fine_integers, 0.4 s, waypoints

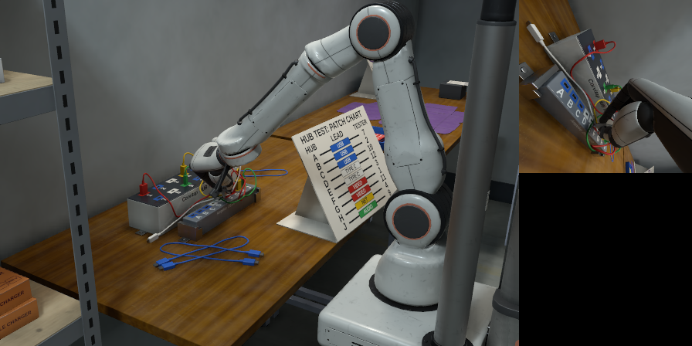R 635 -123 968, 10 -62 -78, 99 -3 16, 0, tips 15 51 176, 23 76 178, 9 64 89, -15 61 80, -31 59 72. Base. Camera -224 1035 1560, 50 -79 -36, -84 -54 1
63499,-12258,96774,18622,17097,-4902,0,1513,5145,17620,2327,7612,17767,935,6358,8929,-1468,6135,7962,-3139,5943,7240,0,0,0

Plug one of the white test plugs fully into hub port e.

63338,-12357,96678,18634,17098,-4914,0,1854,5658,17507,2413,7147,17632,935,6358,9140,-1453,6041,8143,-3031,5822,7361,1,39,1
